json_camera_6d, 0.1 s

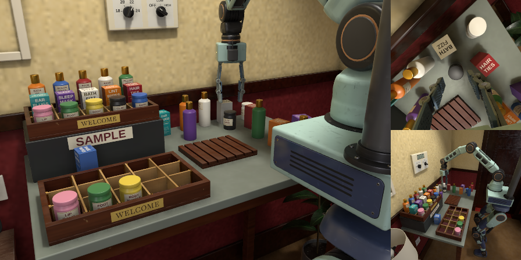R 122 -120 1150, 2 94 33, 100 -4 5, 57. Base. Camera 1192, -2 -94 -33
{"arm": {"position": [0.122, -0.120, 1.150], "rotation": [-0.057, -0.326, 0.944, 0.998, -0.041, 0.047], "gripper": 0.057}, "base": [0.000, 0.000, 0.000]}

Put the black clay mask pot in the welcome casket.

{"arm": {"position": [0.122, -0.115, 1.151], "rotation": [-0.059, -0.330, 0.942, 0.998, -0.042, 0.048], "gripper": 0.057}, "base": [0.000, 0.000, 0.000]}
